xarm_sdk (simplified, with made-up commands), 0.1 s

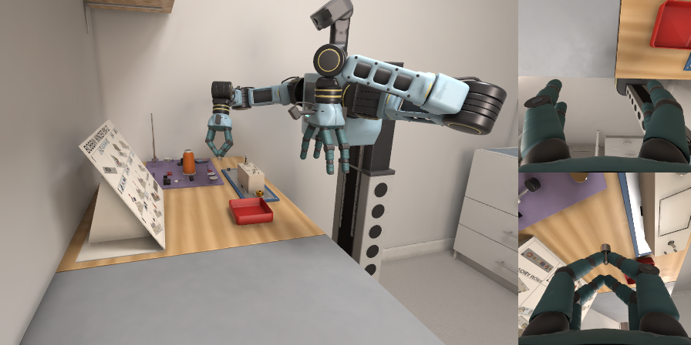R 445 -82 147, 14 32 -94, -92 38 -1, 1, tips 19 -7 131, 19 10 131, -19 5 130, -19 -5 130. L 285 360 219, 0 0 -100, 0 -100 0, 112, tips 19 66 131, 19 -66 131, -19 -66 131, -19 66 131. Base. Camera 658 1001 406, -30 -91 -29, -95 31 2
right.set_servo_cartesian([445.5, -82.0, 146.9, -179.4, 20.4, -112.4])
right.set_gripper_position(6)
right.move_thumb(18.9, -6.7, 130.7)
right.move_index(18.6, 10.3, 130.9)
right.move_middle(-18.6, 5.1, 129.8)
right.move_ring(-18.6, -5.1, 130.1)
left.set_servo_cartesian([285.2, 360.5, 219.2, 180.0, 0.2, 0.1])
left.set_gripper_position(850)
left.move_thumb(18.6, 66.1, 131.0)
left.move_index(18.6, -66.1, 131.0)
left.move_middle(-18.6, -66.1, 131.0)
left.move_ring(-18.6, 66.1, 131.0)
base.move(0.0, 0.0, 0.0)

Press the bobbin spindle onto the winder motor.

right.set_servo_cartesian([378.0, -44.7, 158.5, -180.0, 20.4, -99.1])
right.set_gripper_position(0)
right.move_thumb(18.9, 8.6, 122.5)
right.move_index(18.6, -15.7, 116.0)
right.move_middle(-18.6, -15.0, 117.4)
right.move_ring(-18.6, 17.1, 116.7)
left.set_servo_cartesian([285.1, 360.4, 219.3, 180.0, 0.1, 0.0])
